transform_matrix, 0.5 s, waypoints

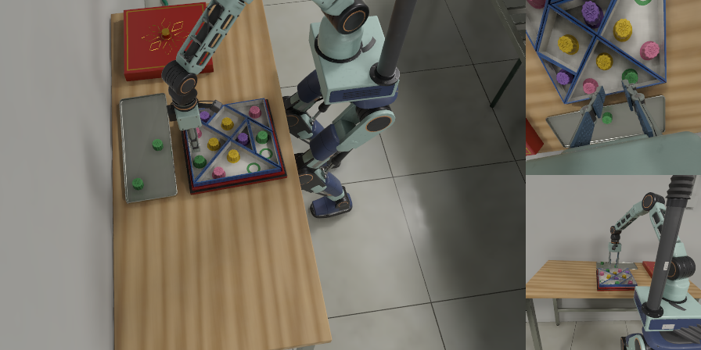R 506 242 80, 0 0 -100, -8 100 0, 41. Base. Camera 420 1099 1378, -6 -48 -88, -99 15 -1
matrix: -0.997 -0.078 -0.004 0.506 -0.078 0.997 0.001 0.242 0.004 0.002 -1.000 0.080; gripper: 0.041
base: 0.000 0.000 0.000

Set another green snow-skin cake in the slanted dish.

matrix: -0.998 -0.061 0.002 0.622 -0.061 0.998 0.005 0.198 -0.002 0.005 -1.000 0.071
